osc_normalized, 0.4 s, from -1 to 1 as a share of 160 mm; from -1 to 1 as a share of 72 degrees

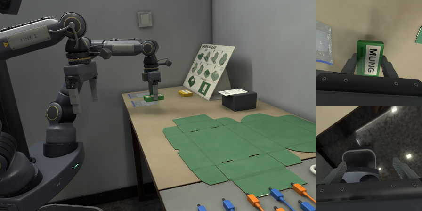R 411 -171 980, 0 0 -100, 0 -100 0, 110. L 517 265 880, 0 -1 -100, 49 -87 1, 54. Base. Camera 774 -829 1173, -20 93 -29, 98 19 -8

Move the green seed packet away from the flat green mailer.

[0.000, 0.000, 0.000, 0.000, 0.000, 0.000, -1.00, -0.046, 0.270, -0.318, 0.000, -0.002, -0.035, 0.15, 0.000, 0.000, 0.000]
